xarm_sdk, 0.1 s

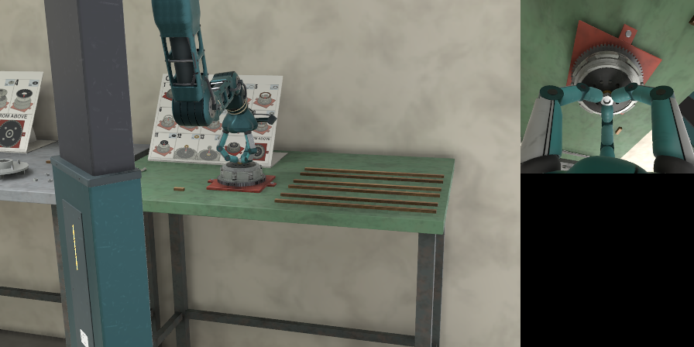R 409 285 913, 0 0 -100, -85 -52 0, 16, tips 0 -16 136, 14 8 136, -14 8 136. Base. Camera -596 -1363 1404, 52 81 -26, 83 -55 -3
arm.set_servo_cartesian([408.8, 285.3, 913.2, -179.8, 0.1, -58.5])
arm.set_gripper_position(91)
arm.move_thumb(0.0, -16.4, 135.9)
arm.move_index(13.9, 8.0, 135.9)
arm.move_middle(-14.2, 8.2, 136.0)
base.move(0.0, 0.0, 0.0)

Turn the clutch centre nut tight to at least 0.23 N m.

arm.set_servo_cartesian([408.1, 285.6, 912.5, -180.2, -0.1, -79.0])
arm.set_gripper_position(0)
arm.move_thumb(0.0, -8.5, 130.3)
arm.move_index(3.5, 1.9, 127.6)
arm.move_middle(-3.4, 1.8, 127.5)
base.move(-0.1, 0.0, 0.0)
